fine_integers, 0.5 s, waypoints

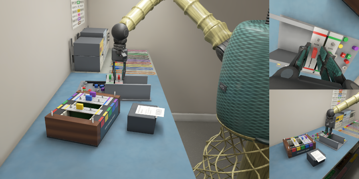R 655 -262 113, 0 0 -100, 100 -4 0, 30. Base. Camera 708 902 511, -11 -92 -38, -99 10 4
65531,-26177,11289,22571,21781,9,3040,0,0,0

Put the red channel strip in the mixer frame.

65576,-26201,11233,22573,21781,8,40,4,0,-1
